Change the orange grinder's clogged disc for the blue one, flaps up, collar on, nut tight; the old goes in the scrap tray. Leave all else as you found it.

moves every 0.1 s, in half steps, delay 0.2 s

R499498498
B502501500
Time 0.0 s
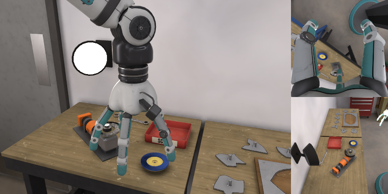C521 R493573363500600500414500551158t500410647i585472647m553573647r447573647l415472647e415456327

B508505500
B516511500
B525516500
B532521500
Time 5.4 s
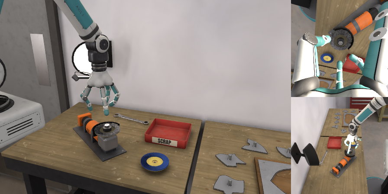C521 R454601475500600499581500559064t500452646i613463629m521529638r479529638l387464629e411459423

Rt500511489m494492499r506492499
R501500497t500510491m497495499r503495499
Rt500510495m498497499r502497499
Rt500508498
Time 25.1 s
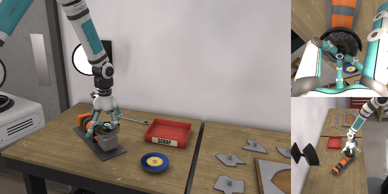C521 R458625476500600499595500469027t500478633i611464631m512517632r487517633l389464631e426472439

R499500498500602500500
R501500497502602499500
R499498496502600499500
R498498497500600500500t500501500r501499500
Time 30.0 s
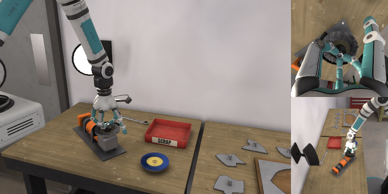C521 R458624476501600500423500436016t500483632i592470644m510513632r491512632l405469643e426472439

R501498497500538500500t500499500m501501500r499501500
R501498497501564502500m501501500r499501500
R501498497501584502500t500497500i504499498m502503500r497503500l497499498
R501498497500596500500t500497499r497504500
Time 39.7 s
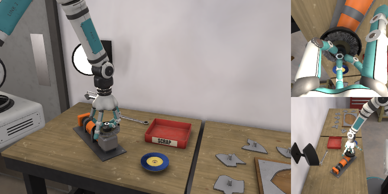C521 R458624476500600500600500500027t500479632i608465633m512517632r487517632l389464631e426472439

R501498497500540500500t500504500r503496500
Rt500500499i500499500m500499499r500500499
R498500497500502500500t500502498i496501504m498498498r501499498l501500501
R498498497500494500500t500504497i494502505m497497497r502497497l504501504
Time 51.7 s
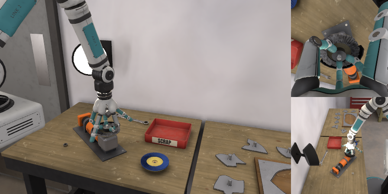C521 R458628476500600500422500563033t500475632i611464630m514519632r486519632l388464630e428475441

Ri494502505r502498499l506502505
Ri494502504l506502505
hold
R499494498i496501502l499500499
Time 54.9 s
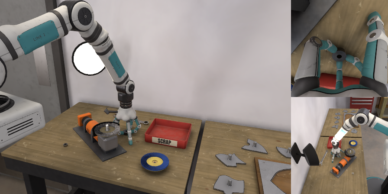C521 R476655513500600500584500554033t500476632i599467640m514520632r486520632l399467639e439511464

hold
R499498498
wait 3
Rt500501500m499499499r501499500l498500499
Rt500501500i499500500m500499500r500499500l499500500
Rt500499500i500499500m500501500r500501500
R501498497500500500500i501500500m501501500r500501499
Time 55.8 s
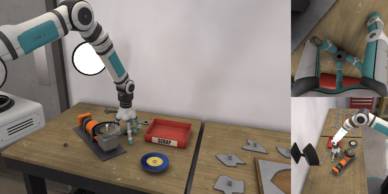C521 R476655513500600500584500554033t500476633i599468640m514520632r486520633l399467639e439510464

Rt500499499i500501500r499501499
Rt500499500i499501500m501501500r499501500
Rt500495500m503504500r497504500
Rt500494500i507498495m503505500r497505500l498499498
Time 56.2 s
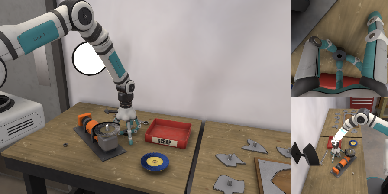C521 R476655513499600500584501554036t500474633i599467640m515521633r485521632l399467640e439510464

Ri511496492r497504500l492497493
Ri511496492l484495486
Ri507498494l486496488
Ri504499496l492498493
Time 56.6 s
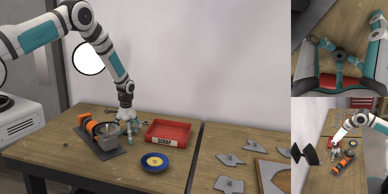C521 R476655513500600500584500554046t500469633i604466636m518525633r482525632l400467640e439510464

hold
hold
R499480498t500497504m502503504r498503504
R499460498t500494507i501500500m504506508r496506508
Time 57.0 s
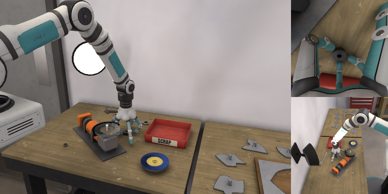C521 R476655513500600500584500554048t500468633i611464630m519526633r481526633l387464629e439510464

R501444497t500492510m506507511r496505509
R499436496t500491510m506508510r496506509
R501432497t500490506m506508506r494509507
R498432497t500489503m506509503r493510504
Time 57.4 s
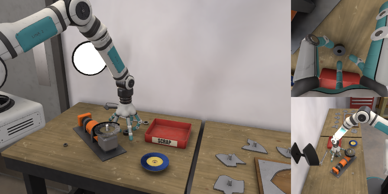C521 R476647513500600500584500554061t500462640i613463629m523531641r477531640l388464629e438505462

R497432492500502500500t500489500m506509500r492510501
R496434486t500488500m507510500r493510500
R494436476500504500500t500488500m507510500r493510500
R490442466500506500500t500488500m507510500r493510500
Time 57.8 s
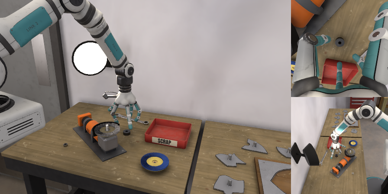C521 R476632512500600500585500553087t500449646i613464629m530542647r470541647l388464629e434494457

R488452456501506502500t500488500m507509500r493510500
R485462448501508502500t500489500m507509500r493509500
R481472441501510502500t500492500r495507500
R480482437501510502500
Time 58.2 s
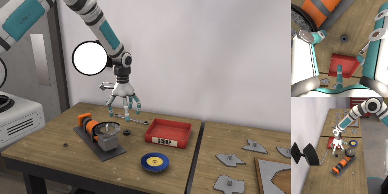C521 R474620505500600501587500550116t500434646i613464629m539553647r461553647l388464629e431483450

R479490435501510502500
R479496435501510502500
R481500434501510502500
R479500435501510502500
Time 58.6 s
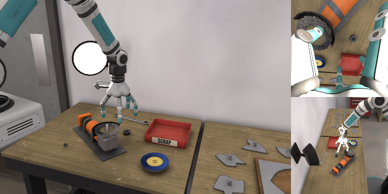C521 R469616492499600502590500543132t500426646i613464629m543559647r457560647l388464629e427475441

R479504435501510502500
R480508437501508502500
R483512449501506502500
R489516464501506502500
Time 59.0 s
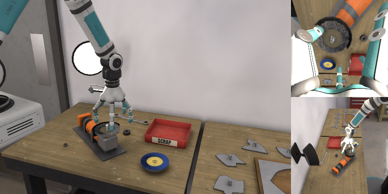C521 R465616478498600504593500536132t500426646i613464629m543559647r457560647l388464629e426470435

R495512482
hold
hold
hold
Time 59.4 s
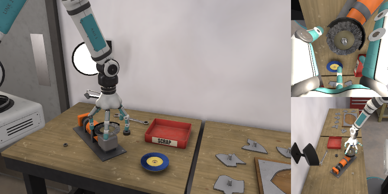C521 R462619470497600505595501532132t500426646i613464629m543559647r457560647l388464629e427469432

hold
R499512498
R500526500498502501500
R500526500
R501520497
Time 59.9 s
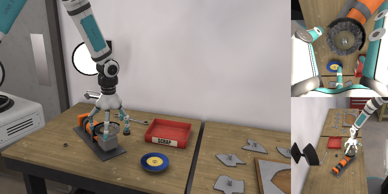C521 R462621470497600504595501532132t500426646i613464629m543559647r457560647l388464629e427469433

R501518497
R499516498
R499508498
hold
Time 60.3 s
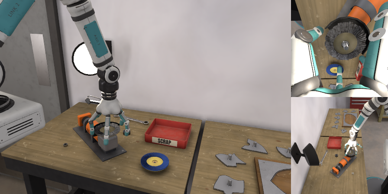C521 R463626470497600504595502531132t500426646i613464629m543559647r457560647l388464629e430473436

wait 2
Rt500506500m500499500r501499500
Rt500509500m497497500r503496500
Rt500511500m495494500r505493500
Rt500509500m494492500r506492500
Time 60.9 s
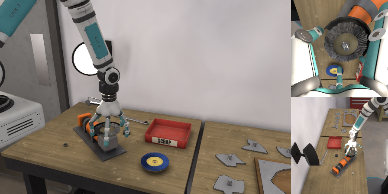C521 R462627470497600504595502531131t500427646i613464629m543559647r457560647l388464629e431474437

Rt500494500m494491500r506491500
Rm501501500r506491500
Rt500499500m500499500r500499500l501500501
Rt500505500i496501503m499498500r499501500l505501504
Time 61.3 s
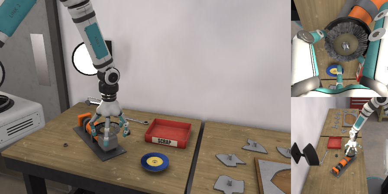C521 R462627470497600504595502532115t500434647i613464629m539554647r463551647l388464629e431474437

Rt500509500i494502505m496494500r501499500l506502505
Rt500507500i494502505m496494500l506502505
Ri494502505m496493500r503497500l506502505
Rt500506500i494502505m496492500r502498500l506502505
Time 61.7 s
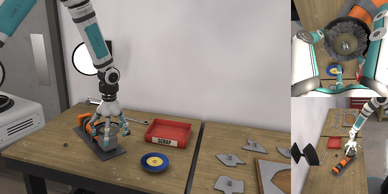C521 R462627470497600504595502531113t500434647i609465633m538553647r464549647l392465633e431474437

Ri494502504l506502504
Ri495501503
hold
Ri496501502l504501502
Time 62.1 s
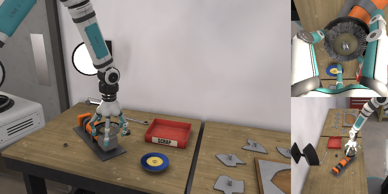C521 R462627470497600504595502531109t500434646i602467638m538553647r467546647l398467638e431474437

R499490498
R499480498
R501466497
R501454497
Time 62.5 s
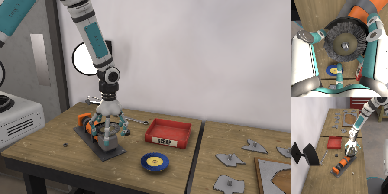C521 R462626470497600504595502531109t500434646i597468641m538553647r467546647l403468641e431473436

R502444499
R508444502
R543460518501502502500
R581478533501506502500
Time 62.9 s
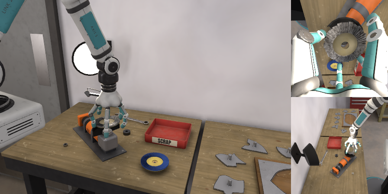C521 R463616470497600504595502531109t500434646i596468641m537553647r467546647l404468641e425468431

R607492543501508502500
R617498548503510501500
R618498549503510501500
R618498549502510499500
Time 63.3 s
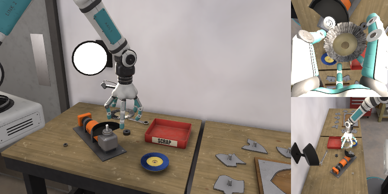C521 R481612479496600505596503527109t500434646i596468641m537553647r467546647l404468641e430471432

R620500548502510499500
R618506549503508498500
R609528546503508498500
R596552540503508501500
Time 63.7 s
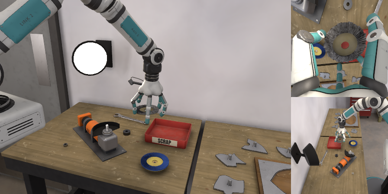C521 R508612490495600506598503520109t500434646i596468641m537553647r467546647l404468641e444485438

R566570528502506499500
R536574515
R513558506
R501538502
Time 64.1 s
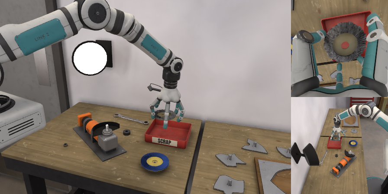C521 R526625498495600506599504515109t500434646i596468641m537553647r467546647l404468641e456507444

R497516499
R497504499
hold
hold
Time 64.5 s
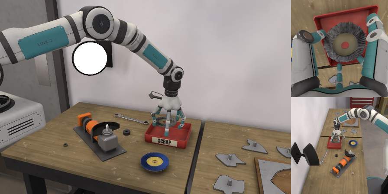C521 R527633499496600507599503515109t500434646i596468641m537553647r467546647l404468641e459515445

hold
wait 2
R497496499
hold
hold
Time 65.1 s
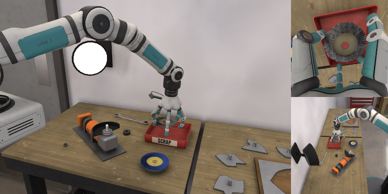C521 R527633499496600507599503515109t500434646i596468641m537553647r467546647l404468641e459515445

hold
R497518499503502501500
R497538499
R498550497
R499554498
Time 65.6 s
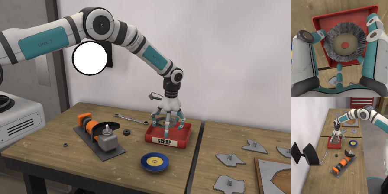C521 R527636499496600508599503514109t500434646i596468641m537553647r467546647l404468641e459516446

R499546498
R499536498
R499526498
R496520498i499501501m497491500
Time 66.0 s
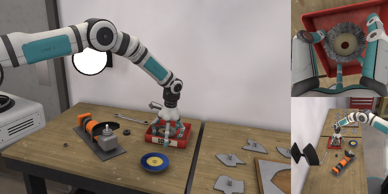C521 R527647499496600508599503514109t500434646i596468641m537553647r467546647l404468641e461524447

R497508499
hold
hold
Rt500503500m498496500
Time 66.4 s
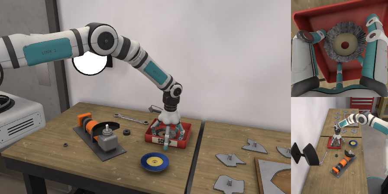C521 R527650499496600508599503514109t500434646i596469642m538553647r467546647l404468641e461528447

R499500498t500501500m499500500
Rt500499500m500501500
Rm501500500r499501500
Rt500499500m501500500r499502500
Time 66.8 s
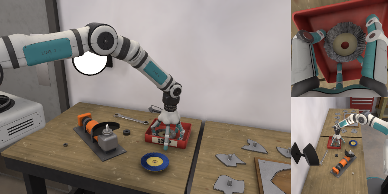C521 R527650499497600508599502514110t500434646i595469642m538554647r467545646l404468641e461528447

Rt500498500m501501500r498502500
Rt500495500i501499499m503504500r496506500l499500499
Rt500494500i509497494m504505500r491512500l491497495
Rt500497500i512496492r489516500l488496492
Ri511496492m501501500r489515499l489497492
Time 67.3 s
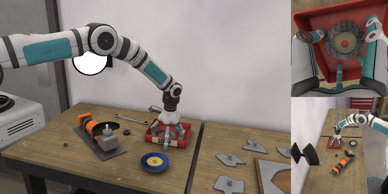C521 R527650499496600508599502514114t500431646i596469642m539555647r466546646l404468641e461528447

Rt500501500i509497493m500499500r492511499
Ri506498495r495507499l493498493
Ri504499496r498503500l494498495
Rr500501500
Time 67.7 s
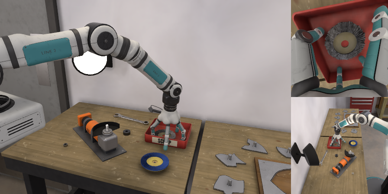C521 R527650499497600508599502514131t500428647i608465633m542558647r455562646l394466635e461528447

Rr501499500
Rr502497501l498499498
Rr503496501
R499494498t500498500m501502500r502497501
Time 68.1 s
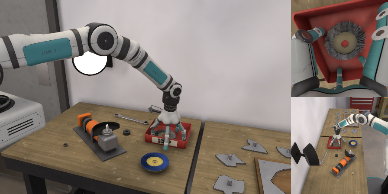C521 R527650499497600508599502514132t500429646i612464629m542558647r454564646l388464630e461528447

R497486499r502497501
R499472498r501498501
R499456498r501498500
R499442498
